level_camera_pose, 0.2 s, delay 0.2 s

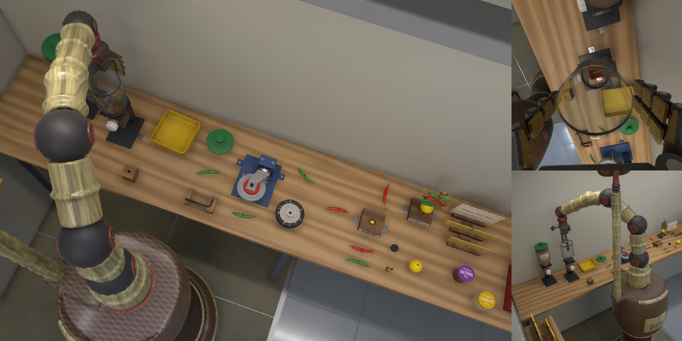R -387 1290 801, 1 100 0, 52 -1 86, 114. Base. Camera 1604, 6 92 38, 100 -6 0
R403822450501600500552499586114 B500500500

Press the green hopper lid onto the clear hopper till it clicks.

R404820450501600500552499586114
